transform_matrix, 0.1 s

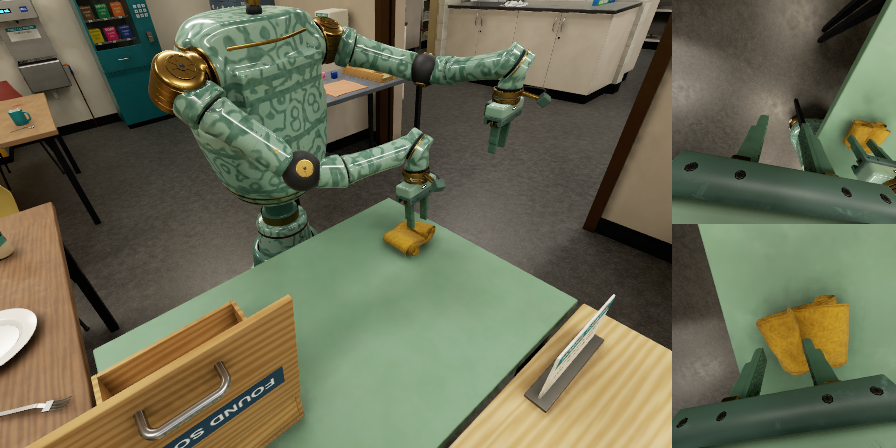R 451 104 57, 11 -3 -99, -17 -99 1, 47. L 563 326 212, 0 1 -100, -15 -99 -1, 40. Base. Camera 803 -644 645, -53 61 -59, 79 61 -7
right matrix: 0.979 -0.170 0.108 0.451 -0.168 -0.985 -0.027 0.104 0.111 0.008 -0.994 0.057; gripper: 0.047
left matrix: 0.989 -0.149 -0.002 0.563 -0.149 -0.989 0.007 0.326 -0.003 -0.007 -1.000 0.212; gripper: 0.040
base: 0.000 0.000 0.000

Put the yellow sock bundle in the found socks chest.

right matrix: 0.982 -0.170 0.086 0.447 -0.173 -0.985 0.022 0.080 0.081 -0.036 -0.996 0.077; gripper: 0.049
left matrix: 0.989 -0.149 -0.002 0.563 -0.149 -0.989 0.008 0.325 -0.003 -0.008 -1.000 0.212
